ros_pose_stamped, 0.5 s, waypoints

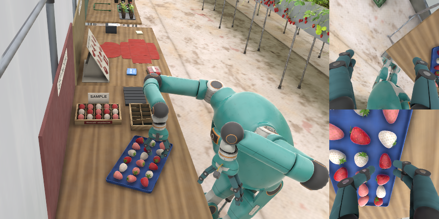R 446 -38 57, -1 0 -100, -91 42 1, 40, tips 0 -29 146, 12 28 146, -12 28 147. L 376 412 226, 0 0 -100, 59 -81 0, 126, tips 0 75 145, 12 -74 147, -12 -74 147. Camera 905 1157 1027, -32 -81 -50, -94 32 8
right_pose: {position: {x: 0.4457, y: -0.0377, z: 0.0568}, orientation: {x: 0.537, y: -0.844, z: -0.002, w: 0.002}}
right_gripper: {position: 0.0398}
right_thumb: {thumb_x: 0.0000, thumb_y: -0.0293, thumb_z: 0.1456}
right_index: {index_x: 0.0115, index_y: 0.0276, index_z: 0.1465}
right_middle: {middle_x: -0.0115, middle_y: 0.0276, middle_z: 0.1470}
left_pose: {position: {x: 0.3764, y: 0.4122, z: 0.2256}, orientation: {x: 0.950, y: 0.312, z: -0.001, w: 0.002}}
left_gripper: {position: 0.1261}
left_thumb: {thumb_x: 0.0000, thumb_y: 0.0751, thumb_z: 0.1454}
left_index: {index_x: 0.0115, index_y: -0.0740, index_z: 0.1466}
left_middle: {middle_x: -0.0115, middle_y: -0.0740, middle_z: 0.1466}

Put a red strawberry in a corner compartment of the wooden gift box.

right_pose: {position: {x: 0.4439, y: -0.0389, z: 0.0331}, orientation: {x: 0.540, y: -0.842, z: -0.002, w: 0.002}}
right_gripper: {position: 0.0399}
right_thumb: {thumb_x: 0.0000, thumb_y: -0.0294, thumb_z: 0.1461}
right_index: {index_x: 0.0115, index_y: 0.0274, index_z: 0.1470}
right_middle: {middle_x: -0.0115, middle_y: 0.0277, middle_z: 0.1470}
left_pose: {position: {x: 0.3764, y: 0.4122, z: 0.2257}, orientation: {x: 0.950, y: 0.311, z: -0.001, w: 0.001}}
